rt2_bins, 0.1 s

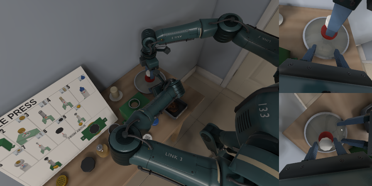R 571 7 851, 0 0 -100, -92 40 0, 51. L 506 29 807, 65 -21 -73, -30 -95 1, 60. Base. Camera 200 394 1446, 44 -36 -82, -71 -70 -8

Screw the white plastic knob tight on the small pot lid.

0 128 128 128 128 128 171 137 128 128 128 128 128 128 116 128 128 128
